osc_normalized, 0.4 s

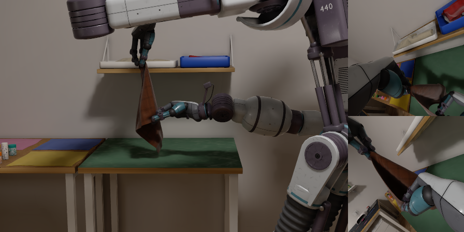R 560 128 934, 33 91 -25, 94 -34 0, 0, tips 21 46 154, 30 62 155, 6 61 154. L 635 122 1138, 4 13 -99, -96 27 0, 0, tips 20 -49 154, 30 -62 155, 6 -59 154. Base. Camera -784 1398 1202, 69 -71 -14, -72 -70 -1

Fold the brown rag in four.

[0.000, 0.000, 0.000, 0.000, 0.000, 0.000, 1.00, 0.000, 0.000, 0.000, 0.000, 0.000, 0.000, 0.000, 0.000, 0.000, 0.000, 0.000, 0.000, 0.000, 0.000, 0.000, 1.00, 0.000, 0.000, 0.000, 0.000, 0.000, 0.000, 0.000, 0.000, 0.000, 0.000, 0.000, 0.000]
